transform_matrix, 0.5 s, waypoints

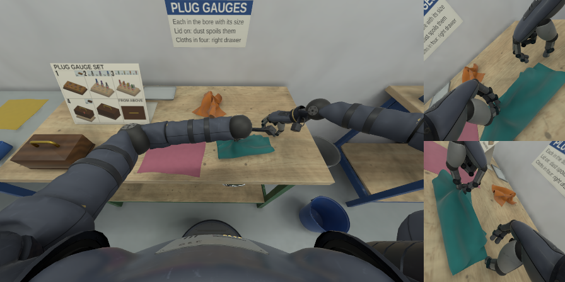R 556 -279 967, 0 0 -100, 69 72 0, 36, tips 15 21 124, 24 73 125, 6 73 125, -10 40 66, -21 39 60. L 498 -105 988, 0 0 -100, -100 9 0, 0, tips 16 -44 122, 23 -55 124, 6 -54 123, -10 -43 56, -22 -42 51. Base. Head 0 54. Camera 123 0 1494, 58 0 -81, 0 -100 0
right matrix: -0.724 0.690 0.000 0.556 0.690 0.724 0.000 -0.279 0.000 0.000 -1.000 0.967; gripper: 0.036; thumb: 0.015 0.021 0.124; index: 0.024 0.073 0.125; middle: 0.006 0.073 0.125; ring: -0.010 0.040 0.066; little: -0.021 0.039 0.060
left matrix: -0.087 -0.996 -0.002 0.498 -0.996 0.087 -0.004 -0.105 0.004 0.002 -1.000 0.988; gripper: 0.000; thumb: 0.016 -0.044 0.122; index: 0.023 -0.055 0.124; middle: 0.006 -0.054 0.123; ring: -0.010 -0.043 0.056; little: -0.022 -0.042 0.051
base: 0.000 0.000 0.000
head: 0.002 0.949

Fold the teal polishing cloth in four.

right matrix: -0.615 0.789 0.000 0.561 0.789 0.615 0.000 -0.282 0.001 0.000 -1.000 0.978; gripper: 0.030; thumb: 0.015 0.025 0.124; index: 0.024 0.071 0.125; middle: 0.006 0.070 0.125; ring: -0.011 0.040 0.066
left matrix: -0.087 -0.996 -0.006 0.452 -0.996 0.087 -0.002 -0.102 0.002 0.005 -1.000 1.003; thumb: 0.018 -0.066 0.111; index: 0.021 -0.044 0.120; middle: 0.005 -0.044 0.118; ring: -0.010 -0.044 0.056; little: -0.021 -0.041 0.051
